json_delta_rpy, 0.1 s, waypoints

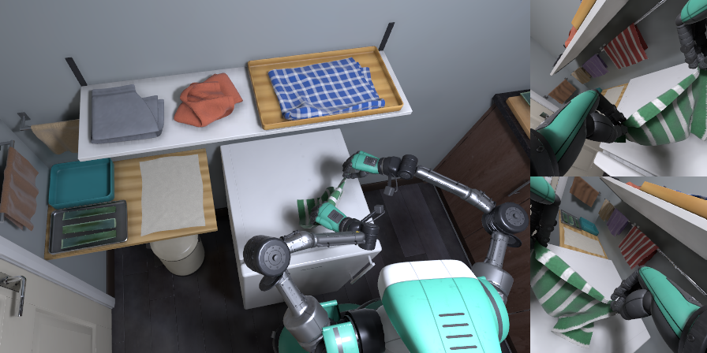R 567 -22 211, 16 27 -95, 58 75 31, 0, tips 15 37 125, 21 51 126, 4 48 126, -13 47 122, -28 49 110. L 433 113 208, 28 15 -95, -76 -57 -31, 0, tips 15 -35 126, 22 -49 125, 5 -49 125, -13 -47 121, -27 -49 109. Base. Camera 19 432 1360, 45 -13 -88, -19 -98 4

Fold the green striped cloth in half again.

{"right": {"position": {"x": -1.7, "y": -1.3, "z": 25.6}, "rotation": {"roll": -1.2, "pitch": 1.4, "yaw": 0.1}, "thumb": {"thumb_x": 1.4, "thumb_y": 11.6, "thumb_z": -4.2}, "index": {"index_x": -0.9, "index_y": -7.1, "index_z": -2.7}, "middle": {"middle_x": 0.4, "middle_y": -4.2, "middle_z": -2.1}, "ring": {"ring_x": 0.0, "ring_y": -0.6, "ring_z": -0.1}, "little": {"little_x": 0.3, "little_y": 0.8, "little_z": 0.0}}, "left": {"position": {"x": -1.3, "y": -1.1, "z": 26.1}, "rotation": {"roll": 0.3, "pitch": -0.4, "yaw": 0.1}, "thumb": {"thumb_x": 0.8, "thumb_y": -16.0, "thumb_z": -4.8}, "index": {"index_x": -1.3, "index_y": 8.3, "index_z": -3.1}, "middle": {"middle_x": -0.7, "middle_y": 2.6, "middle_z": -0.3}, "ring": {"ring_x": 0.1, "ring_y": -0.3, "ring_z": 0.4}, "little": {"little_x": -0.4, "little_y": -0.7, "little_z": 0.0}}, "base": {"forward": 0.1, "left": 0.2, "turn_left": 0.0}}
